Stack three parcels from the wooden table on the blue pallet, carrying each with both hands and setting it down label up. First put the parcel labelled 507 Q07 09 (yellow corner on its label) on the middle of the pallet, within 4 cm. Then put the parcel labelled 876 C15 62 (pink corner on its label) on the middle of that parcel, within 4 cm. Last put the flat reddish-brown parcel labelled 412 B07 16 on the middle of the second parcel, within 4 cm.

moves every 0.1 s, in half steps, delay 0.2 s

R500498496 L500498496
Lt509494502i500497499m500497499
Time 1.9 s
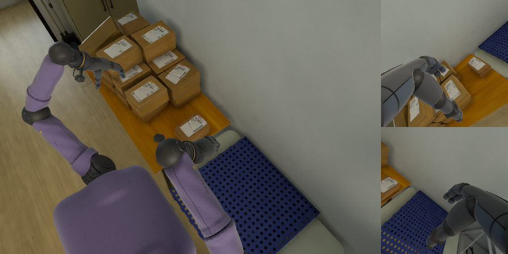C560 R503675325500600501581500559083t517489604i526592607m507592607e519659249 L417680406500600500419500441083t517511604i526408607m507408607e350688373

Lt536472499i500489497m500489497
Lt550447486i500473488m500473488
Lt538428469i500473486m500473486
Lt501426459i500479486m500479486
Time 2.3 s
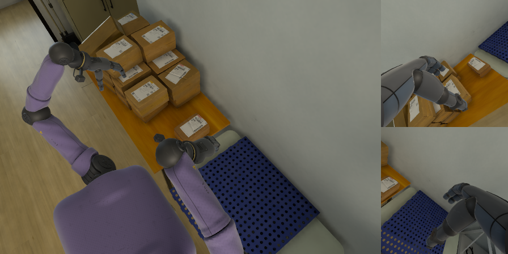C560 R503676325500600501581500559083t517489604i526592607m507592607e519659249 L417680406500600499419500441080t541496606i526401605m507401605e350688373

Lt483449470
Lt481475485i500493494m500493494
Lt491493497i500495495m500495495
Lt495498501i500496496m500496496
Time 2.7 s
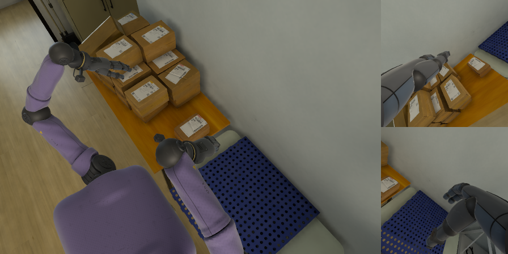C560 R503676325500600501581500559083t517489604i526592607m507592607e519659249 L417680406500600499419500441026t559416565i526375590m507375590e350688373

Rt509506502i500503499m500503499 Lt497499500
Rt536528499i500511497m500511497 Lt499499500i500499498m500499498
Rt550554486i500527488m500527488 Lt499499499
Rt538572469i500527486m500527486 Li500499499m500499499
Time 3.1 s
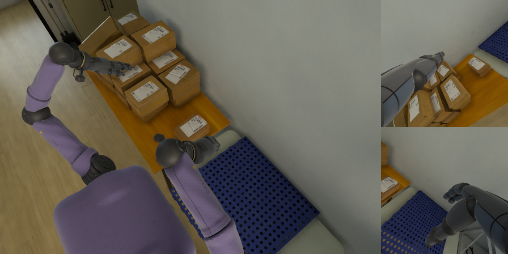C560 R503676325500600501581500559083t523492605i526594606m507594606e519659249 L417680406500600499419500441026t551412564i526370585m507370585e350688373

Rt501574460i500521486m500521486
Rt483550471 Lt500500499
Ri500507494m500507494 Lt499500500
Ri500505495m500505495
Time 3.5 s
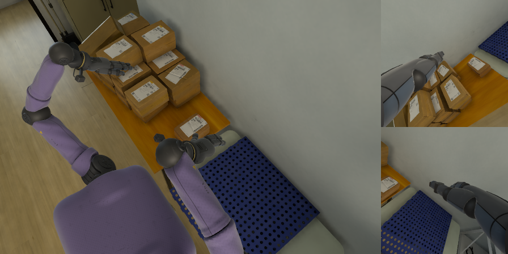C560 R503676325500600501581500559034t568574570i526623591m507623591e519659249 L417680406500600499419500441027t551412563i526369584m507369584e350688373

Rt495503499i500504496m500504496
Rt498501500 L498496498
L496498502496496498500t501500500
Rt499501500 L494504508492490494500
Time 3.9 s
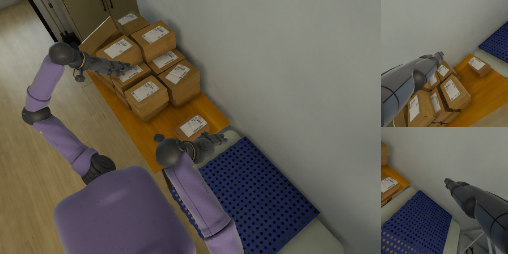C560 R503676325500600501581500559026t553588564i526629585m507629585e519659249 L417680406500600500419500441027t551412563i526369584m507369584e350688373

Ri500501499m500501499 L491510516486484491500t499500500
L487516525479476487500t499500500e494514504
Ri500499500 L485520531473470485500e494516502
Ri500500499 L484526537467466484500t499500500e494522508
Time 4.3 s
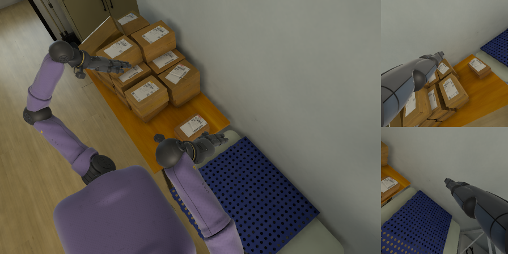C560 R503676325500600501581500559027t552588564i526630584m507630584e519659249 L416682409506599491425498434027t551412563i526369584m507369584e349690374

Ri500499500m500499500 L484534543463462482500t501500500e495528512
Ri500499501m500499501 L484538547459458480500t501500500e495530512
L484544551457456480500e499532516
L484550551455456484500e499534514
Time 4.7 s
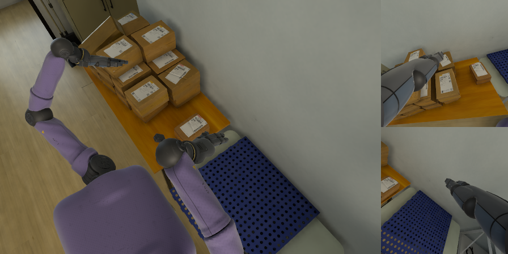C560 R503675325500600501581500559026t552588563i526630584m507630584e519659249 L413689417524592470445487417027t551412563i526369584m507369584e348695375

L486554551453454486500e501532516
L488556549453454486500e503534518
L490560547455456488500e505532518
L494558544458460492500e507530516
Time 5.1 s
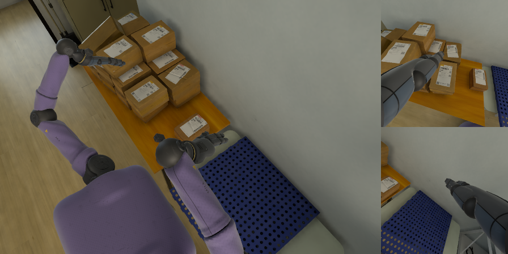C560 R503675325500600501581500559026t552588563i526629585m507629585e520659249 L411700429549573453472462412027t552412563i526369584m507369584e347703378

L496556538460462494500e509526518
L495554532464464496500e509524518
L497548528468470497500e509522514
L499540522474474499500e509518514
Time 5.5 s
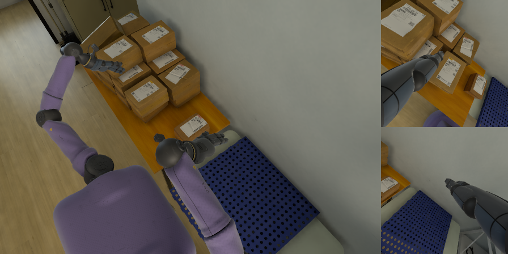C560 R503676325500600501581500559026t552588563i526629585m507629585e520659249 L410713439568553450494436424027t552412563i526369584m507369584e348709381

L501532516480480501500e509514512
L500524510484486501500e509510512
L500512506490490500500e506506508
L498502500e504504506
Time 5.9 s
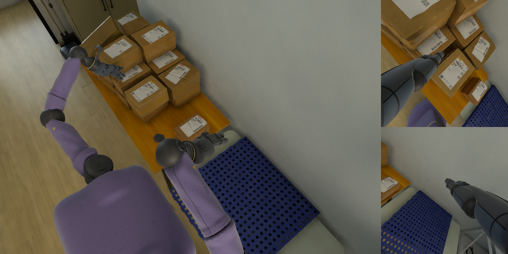C560 R503675325500600501581500559026t552588563i526629585m507629585e520659249 L410722444577544454506422437027t552412563i526369584m507369584e349713383

hold
hold
hold
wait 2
L500494494
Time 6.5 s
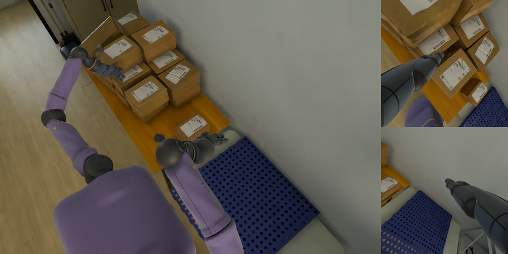C560 R503675325500600501581500559026t552588563i526629585m507629585e520659249 L410723445579542455509421440027t552412563i526369584m507369584e349714384

hold
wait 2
R496502500502500504500 L508506496
R492508506504500508500 L516518493
R487518517507500516500 L524534493
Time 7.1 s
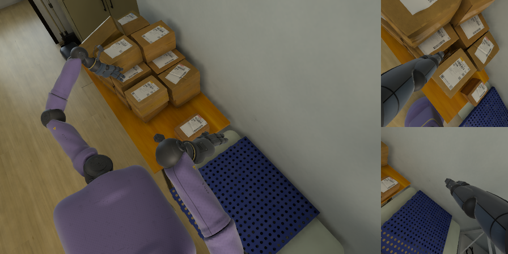C560 R503675325500600501581500559026t552588563i526629585m507629585e520659249 L410723444579542455509421440027t552412563i526369584m507369584e349714384

R481528523507500522500 L528548495
R475538531511502528500 L520554495
R472542535513502531500 L510552496
R470544535514500535500 L508546492
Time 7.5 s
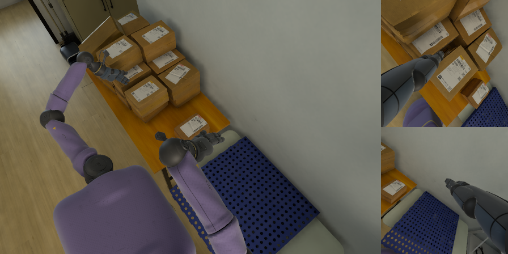C560 R500680329489599505581506559026t552588563i526629585m507629585e522662251 L415730444579542455508421440027t552412563i526369584m507369584e348714383

R470544537514500535500 L509542488
R472544537514502533500 L511534485
R472544537514502533500e525536521 L515526483
R470546537514500535500e527540519 L517518481
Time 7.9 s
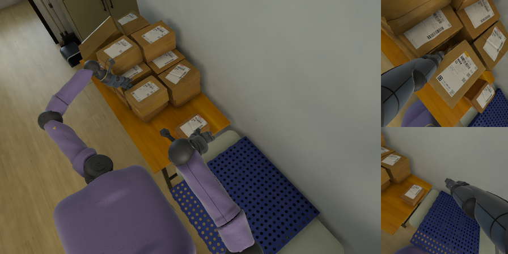C560 R493689338465592514578520560026t552588563i526629585m507629585e529669256 L417742442579542455508421440027t552412563i526369584m507369584e347714381

R472546537514500535500 L517512481
R470546537514502533500 L511504487
R472542533511502532500 L504500494
R483524519507500520500
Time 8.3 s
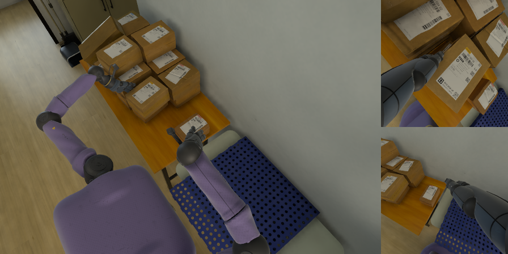C560 R486700347442578523571534562026t552588563i526629585m507629585e534678260 L420747439579543455508421440027t552412563i526369583m507369583e346713380

R494506504 L500496496
hold
hold
hold
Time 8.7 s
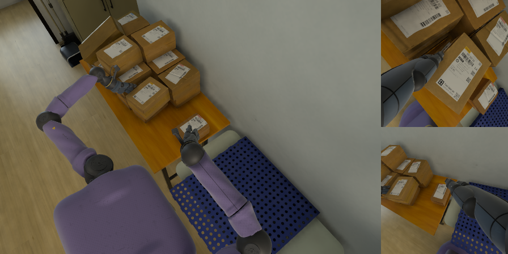C560 R482705353431568527565541563026t552588563i526629585m507629585e537684263 L421747439579543455509421440027t552412563i526369583m507369583e346713379

hold
R502496496 Li500501500
R502494494
Lm500501501
Li500502501
Li500502502
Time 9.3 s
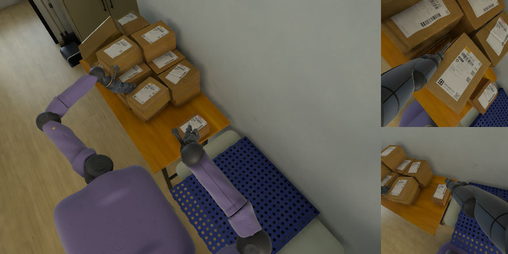C560 R482705352432568527566541563026t552588563i526629585m507629585e537684263 L421747439579542455509421440027t552412563i526369583m507369583e346713379

Li500502502
R498500498502500502500 L498502498i500503502
R496506502502500506500 L492510500502498502500i500503502
R493514512504500510500 L484522503506496506500i500503503
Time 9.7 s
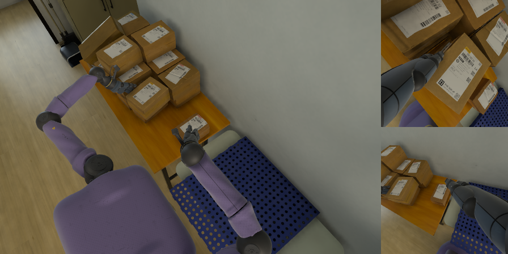C560 R482705352432568527566541564026t552588563i526629585m507629585e537684263 L421747439579543455509421440026t552412563i526370584m507370584e346713379

R487522521505500516500 L478534505508494508500i500500501
R481532529507500524500 L480540505506496506500i500499500
R478540537509502530500 L488544503504498504500i500499499
R476544541511502532500 L498542502
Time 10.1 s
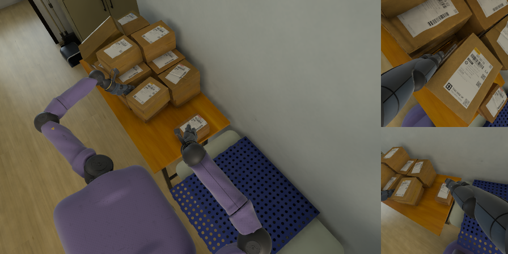C560 R480709356425560529561545565026t552588563i526629585m507629585e538688265 L417754440578547460513424437026t552412563i526371585m507371585e344713378

R474546543512500533500e505562530 L502536502
R476544541509500532500 L508526506
R476544541511502532500 L515520511
R476544541512502533500 L525514521498500500500
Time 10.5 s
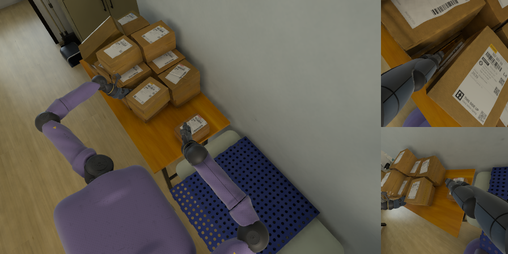C560 R474719366414538533550553569026t552588563i526629585m507629585e540700271 L417763441578549460515425436026t552412563i526370584m507370584e345713379

R474546541510500534500 L537506528498500498500
R474546543509500532500 L541500528498502498500
R474544543511502532500 L539496516498502498500i500500499
R472546541512502533500 L538494494498502496500
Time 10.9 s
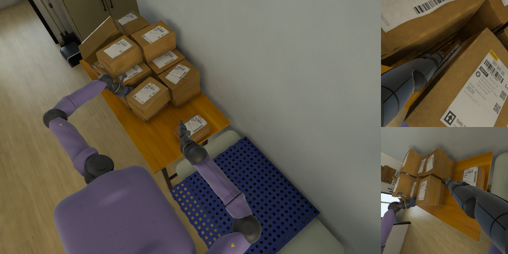C560 R469727375408516535538558572026t552588563i526629585m507629585e539716278 L422766446578548460514424437026t552412563i526370584m507370584e350716384

R474544541511502532500e459584528 L537494470
R476540539509502530500e453576526 L534494454498502498500i500501501
R478534533507500526500e451572520 L532494450m500502502
R483526523507500520500e455562514 L532496452498502496500i500501501
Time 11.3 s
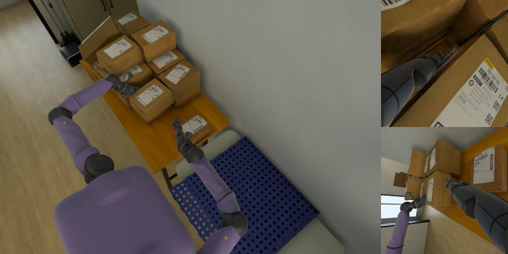C560 R463738387407488536522559577026t552588563i526629585m507629585e532734284 L431766445578546458512423438028t552412563i526369583m507369583e353718388

R491516512505502514500e468542507 L532496454i500502502
R494508506e480524505 L526492461i500502503m500503503
Re490510504 L515486473
L503470486500500498500i500502503
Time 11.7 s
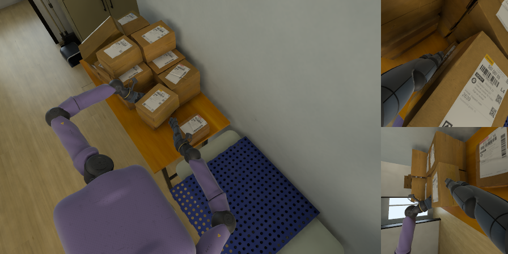C560 R460744392410474536514559580026t552588563i526629585m507629585e523747287 L438765435578544457510422439027t552412563i526369583m507369583e351716386

L492450492504500494500m500501501
L483438489508500490500e479494477
L477432477511498487500e466492462
L477440473513496487500i500500499e466492460
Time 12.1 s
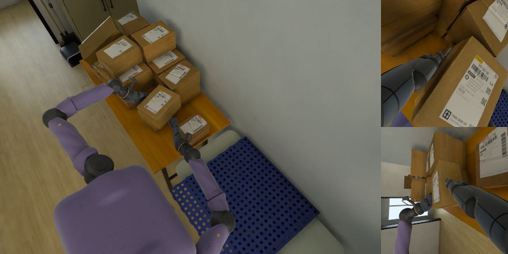C560 R460744392410474536515559579026t552588563i526629585m507629585e522747288 L438758433580543458508423437026t552412563i526371585m507371585e350715384

L481454475509496488500
L487472485506498492500
L496486492
hold
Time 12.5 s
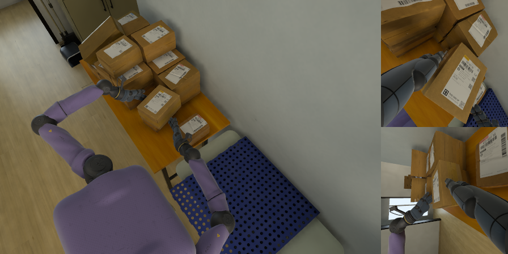C560 R460744392410474536515559579026t552588563i526629585m507629585e522747288 L434747428585539463504427432026t552412563i526371585m507371585e342713375

hold
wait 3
R496494494
hold
hold
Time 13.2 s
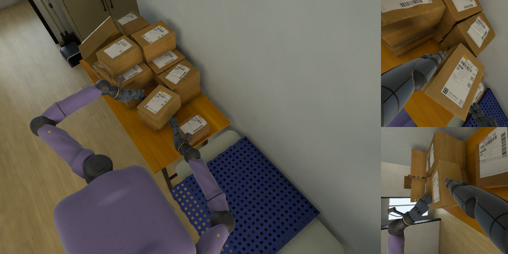C560 R460744392410474536515559579026t552588563i526629585m507629585e522747288 L434746428585538463503428431026t552412563i526371585m507371585e341713374

hold
R498500504504500498500 L504498498500498500500
R494506510506500494500e482502511 L510498498500496500500
R489514521507502488500e475496519 L520496497500494500500
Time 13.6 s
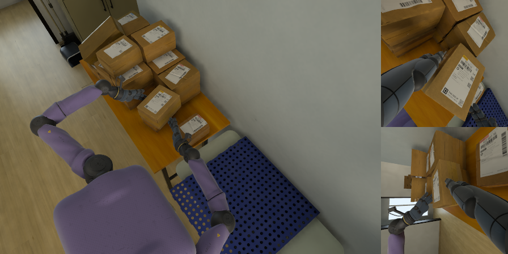C560 R460743392410474536515559579026t552588563i526629585m507629585e523747288 L434746428585538463503428431026t552412563i526371585m507371585e341713374

R487516529509502482500e463498524 L526496497500490500500
R487516529509502482500e461502522 L526498499500490500500
R489512523509502486500e465502518 L522496499502492500500
R493508512506502492500e476502511 L516496495
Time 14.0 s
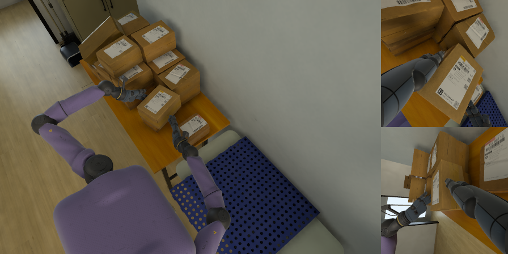C560 R458746396409479535519554582026t552588563i526629585m507629585e517747291 L437746428586538466506427431026t552412563i526371585m507371585e343713376

R496502504e488498507 L512496489
R498498500e494496504 L517496483
Re496496504 L527496479i500501501m500501501
R496494496 L533498474i500501501m500501501
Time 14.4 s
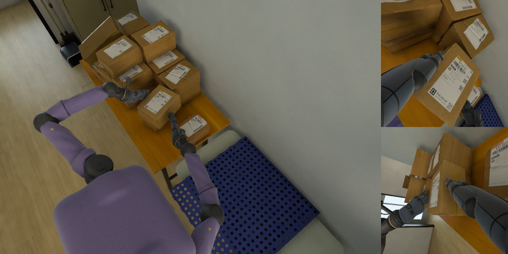C560 R456749401408485535524548584026t552588563i526629585m507629585e513747294 L441746428587539471509428431026t552412563i526371584m507371584e344712378

R494494496 L537498470i500501502m500501502
R490492496 L535496470498502498500
R488488497 L531494473
R488478493 L527486477
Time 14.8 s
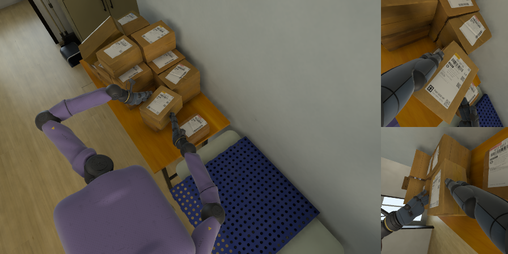C560 R457750401408486537526548584028t552588563i526631583m507631583e514745294 L447746424587540473511429430031t552412563i526365577m507365577e346712380

R488466491i500497504m500497504 L523476481i500508511m500508511
R485464489 L519474483i500509513m500509513
R481468489 L515478483i500510514m500510514
R479476489i500494508m500494508 Li500511515m500511514
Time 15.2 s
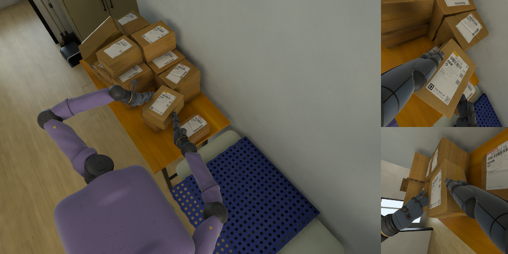C560 R459748402409487539528549582030t552588563i526634579m507634579e516741294 L450744422587541474512429430034t552412563i526363574m507363574e347712381

Ri500493509m500493509 Li500511515m500511515
Ri500492510m500492510 Li500512515m500512515
Ri500492511m500492511 Li500513516m500513516
Ri500491511m500491511 Li500515517m500515517
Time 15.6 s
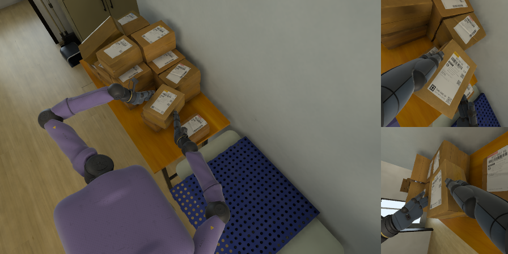C560 R460745401409487540529550582031t552588563i526635578m507635578e518738294 L451741422587541474513429430031t552412563i526365577m507365578e347712381

R475486487i500491512m500491512 L517496479i500515517m500515517
R479484479506490502500i500488514m500488514 L525496473i500515516m500515516
R486482467506490502500i500488514m500488514 L536496458i500515516m500515516
R496482452504492500500i500487514m500487514 L547496444494510494500
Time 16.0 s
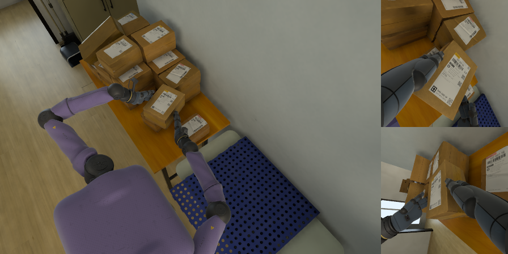C560 R461745401409487540529550582030t552588563i526634579m507634579e518737293 L450741422587542475513430430029t552412563i526368582m507368582e347712381

R503480440504494500500i500488513m500488513 L561496429494512494500
R507478430504494500500i500488512m500488512 L568494421i500515514m500515514
R504480424504494502500i500489511m500489511e546468460 L570494415494512492500i500515514m500515514
R500484420504494502500e548490454 L572496415
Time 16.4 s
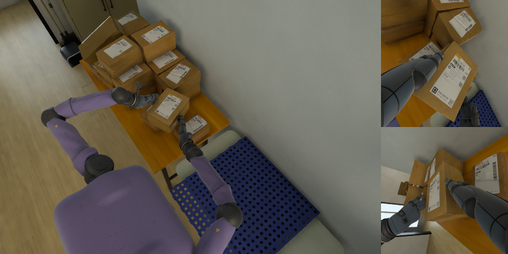C560 R468744394411489545534550580026t552588563i526630584m507630584e528724289 L457740414587542474513430430027t552412563i526370584m507370584e350713385

R502488422504494502500i500491509m500491509e546498454 L576500414496514492500i500512511m500512511
R511492427504496502500e542498454 L580504414496516492500
R515500433504498502500i500492509m500492508e536502458 L582508416494518492500
R519506435504500502500i500492508 L584514416494520494500
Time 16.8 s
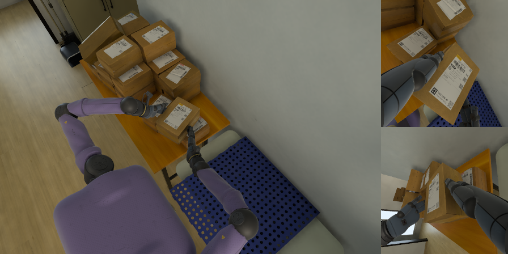C560 R479744378415492552542550576025t552588563i526628586m507628586e536705279 L470740400586542472511430429025t552412563i526371586m507371586e361719394

R523510437504502502500 L584518416494522494500e606544539
R527512439504504502500 L586520416494520492500e609540529
R527512441504504500500 L586520416494520492500
R529512443504504500500m500492509 L586520416494522494500
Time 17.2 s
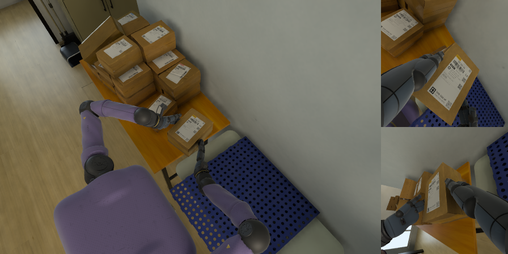C560 R490747364422496562552550569026t552588563i526629585m507629585e540697269 L485743386583542464505430429026t552412563i526370584m507370584e381728404

R531512444506506500500 L586518414492520494500
R534512446504506500500i500491509e532520452 L584520414492520492500
R538514446504504502500i500491510m500491510e532526450 L582522412494520492500
R538514446506500502500i500491510m500491510e535530442 L580522412494520494500e601530481
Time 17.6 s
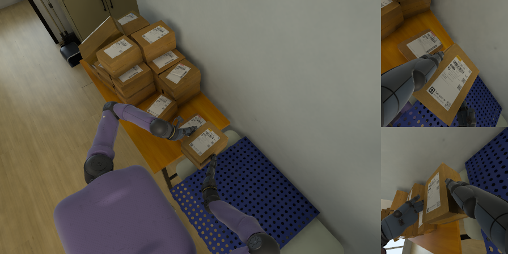C560 R502752351432499574563550559027t552588563i526631584m507631584e545694259 L501748372580542457499430429026t552412563i526370584m507370584e404736407

R539518444506498502500i500491510m500491510e544552422 L580524410494518494500e597528473
R537516440508496502500i500491510m500491510e549574396 L576522410494516494500e590528464
R537522438506494502500e546594378 L574528406492516494500e588532458
R541522440506494502500i500490511m500490510e532600368 L576528406492516494500e586546448
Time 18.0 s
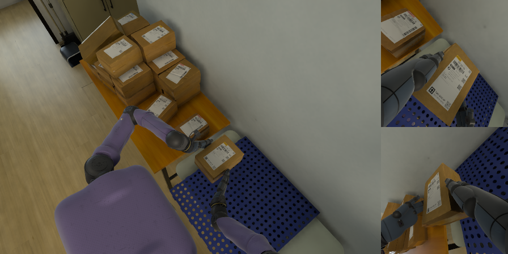C560 R516757337442501581571550550028t552588563i526632582m507632582e551697246 L517753357576542450492430429026t552412563i526370584m507370584e425741403

R541522440508494502500m500489511e514594371 L574530406492516494500e583560436
R539520440508492500500i500488512m500488512e496586378 L572528407492516494500i500513513m500513513e573564429
R535520444508492500500i500487513m500487513e485582387 L566528411492514494500e563550431
R530522451508492502500e477576403 L558530413492514494500
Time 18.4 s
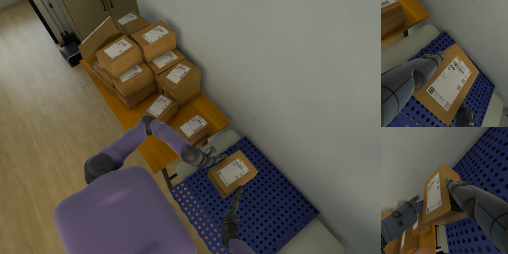C560 R529765322448501585574550545028t552588563i526631582m507631582e557713219 L532760341572542445488430430026t552412563i526370584m507370584e443749393

R520522463i500487512m500488512e477566429 L549532424
R509522476i500487512m500487512e480558453 L537532438492510494500
R497520488506486500500i500487512m500487512e487546475 L524528451m500514514
R486514503i500487512m500487512e494538494 L512522463i500514514
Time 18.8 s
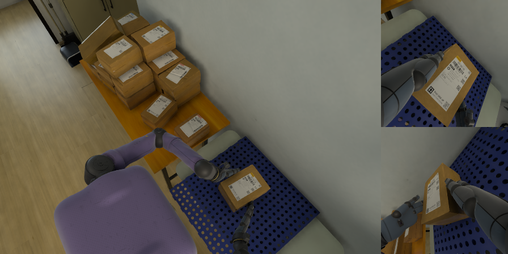C560 R540772308451500587576550542026t552588563i526630584m507630584e553725197 L544768328570542442485430431027t552412563i526370584m507370584e454755381

R479504513 L507514472
R475500517 L505508474
Ri500491509m500491508
Ri500492507m500493507
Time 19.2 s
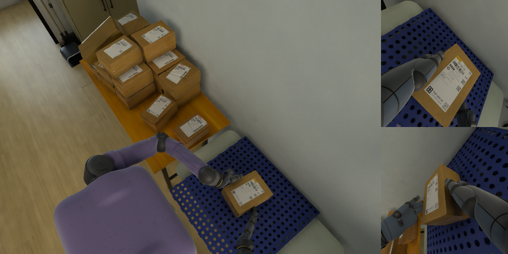C560 R544777304451501587576549542022t552588563i526626589m507626589e550731192 L547773325570542442485430430027t552412563i526370584m507370584e456757377

R471494517i500494506m500494506
hold
Ri500495505m500495505
R473494515i500495505m500495505 L503498476
R477494513i500496504m500496504 L501498480
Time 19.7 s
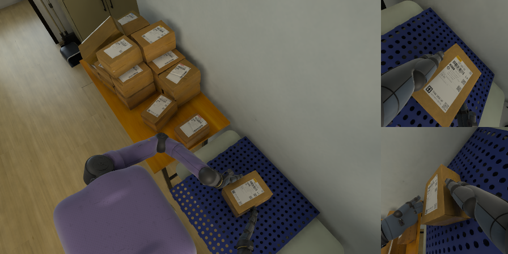C560 R544778304451501587577547543021t552588563i526625590m507625590e550731192 L547774325570542443485430430027t552412563i526370584m507370584e456758377

R482494505i500497504m500497503 L495496488i500514513
R490492494i500497503 L490496500
R497482486i500499501m500499501 L483490517496508496500i500513511m500513512e474522511
R501468482i500500499m500500499 L474482537502508498500i500511509m500511509e467516520
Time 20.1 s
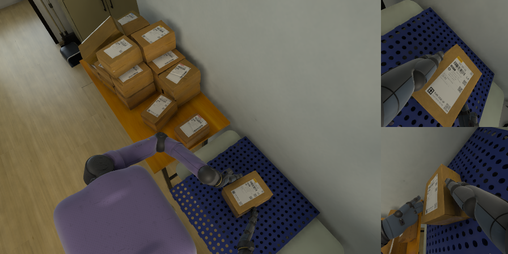C560 R544778302449500586576548545022t552588563i526626590m507626590e549732191 L546774326570541441484430431023t552412563i526373588m507373588e455758378

R501444486i500501498m500501499 L465470556508508502500e464490538
R500426492i500503496m500503496 L457460566516510503500i500492493m500494495e464466550
R492428502i500504495m500504495 L459456568520510503500i500488489m500489491
R483442515502496502500 L465458560518510503500i500488489m500490491
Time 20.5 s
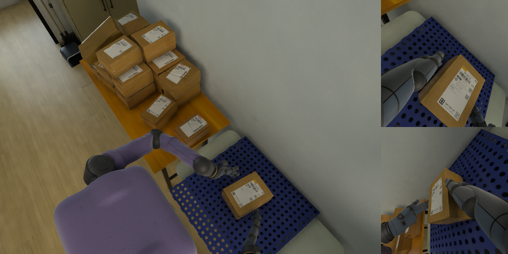C560 R546771298447499584573549547022t551588563i526626590m507626590e545731184 L541771333567543440481432430011t552412563i526385598m507385598e449759383

R477452521 L468460554518508503500i500492492m500492492
R467460532500496502500e526452539 L465456562520508505500e470460533
R454466544500492502500e537452560 L455452572524510505500e464460544
R447476557498490506500e540456576 L456458582526512507500
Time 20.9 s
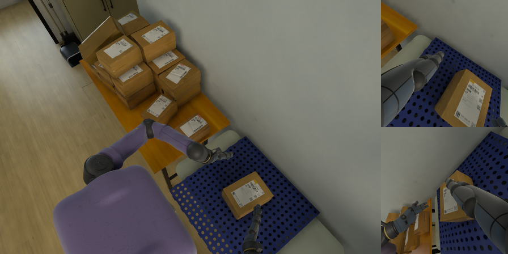C560 R543757301444497583571549550026t552588563i526629585m507629585e545725183 L533760348561554443476443421025t552412563i526371586m507371586e441750392

R443470559502490504500e534456583 L454440584526512503500i500499499m500499499
R440478555502490504500e530466581 L451446576526512505500
R443480557500490506500 L454448580526512505500
R445480559500490506500 L456448582526512505500
